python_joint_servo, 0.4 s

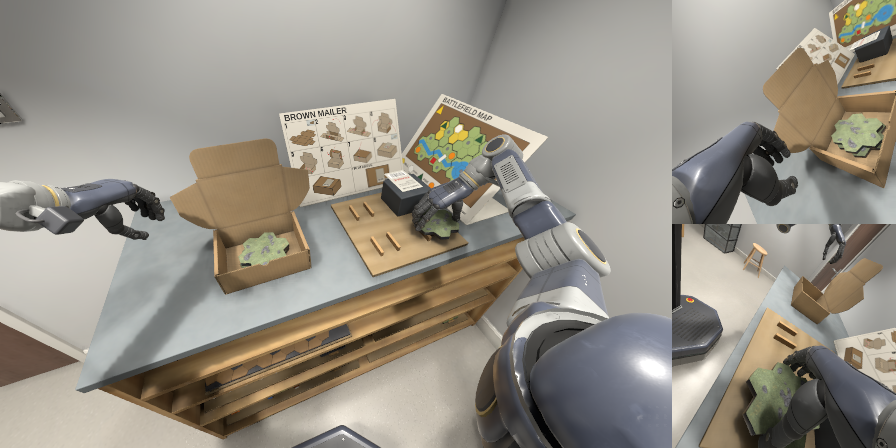R joints 56 79 -60 31 97 -107 -104, 502 -473 900, 1 5 -100, 15 99 5, 96, tips 15 -13 122, 22 103 125, 4 100 126, -12 97 122, -28 98 106. L joints 51 73 -51 96 73 -77 -1, 563 201 1054, 22 -14 -97, -81 53 -26, 28, tips 15 -25 124, 21 -69 125, 4 -68 125, -12 -69 121, -27 -71 109. Torso joints 512. Base. Head -19 43. Camera 112 -28 1379, 69 -24 -68, -33 -94 0
right.servo_j([0.979, 1.379, -1.041, 0.532, 1.694, -1.876, -1.810])
right.gripper.move(0.096)
right.move_thumb(0.015, -0.013, 0.122)
right.move_index(0.022, 0.103, 0.125)
right.move_middle(0.004, 0.100, 0.126)
right.move_ring(-0.012, 0.097, 0.122)
right.move_little(-0.028, 0.098, 0.106)
left.servo_j([0.893, 1.273, -0.888, 1.668, 1.275, -1.338, -0.016])
left.gripper.move(0.028)
left.move_thumb(0.015, -0.025, 0.124)
left.move_index(0.021, -0.069, 0.125)
left.move_middle(0.004, -0.068, 0.125)
left.move_ring(-0.012, -0.069, 0.121)
left.move_little(-0.027, -0.071, 0.109)
torso.move(0.512)
base.move(0.000, 0.000, 0.000)
head.move(-0.340, 0.746)

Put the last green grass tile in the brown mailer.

right.servo_j([0.992, 1.413, -1.017, 0.627, 1.727, -1.906, -1.698])
right.gripper.move(0.083)
right.move_thumb(0.014, -0.009, 0.123)
right.move_index(0.021, 0.096, 0.127)
right.move_middle(0.004, 0.098, 0.126)
left.move_thumb(0.015, -0.026, 0.124)
left.move_index(0.021, -0.068, 0.125)
left.move_ring(-0.013, -0.069, 0.121)
head.move(-0.338, 0.746)
